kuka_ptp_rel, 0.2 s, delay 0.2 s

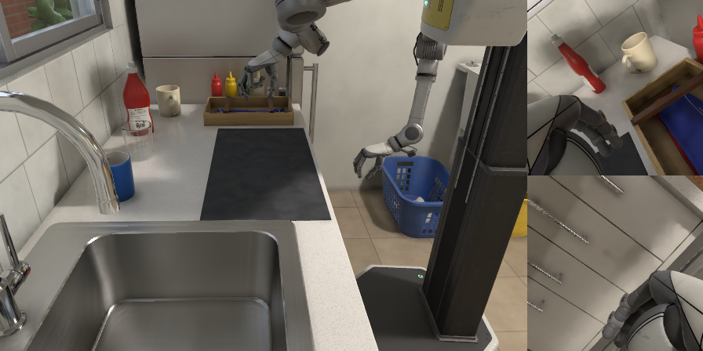R joints -19 41 -64 69 -95 -47 150, 179 -301 662, 26 0 -97, 97 0 26, 15, tips 16 35 135, 25 66 135, 7 66 135, -11 66 131. L joints 79 14 -100 100 38 -83 122, 572 -126 1027, 0 -2 -100, -99 -12 0, 59, tips 12 -13 134, 25 -88 136, 7 -88 135, -11 -43 71. Torso joints 924. Base. Camera 480 1101 1400, 6 -88 -47, -100 -6 0

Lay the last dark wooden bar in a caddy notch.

R: PTP_REL {A1 0.10, A2 -0.06, A3 -0.07, A4 -0.27, A5 -0.12, A6 -0.01, A7 0.28}
R: GRIP(15.0)
L: PTP_REL {A1 -0.29, A2 5.29, A3 -0.45, A4 3.41, A5 -0.94, A6 1.43, A7 -1.21}
L: GRIP(59.6)
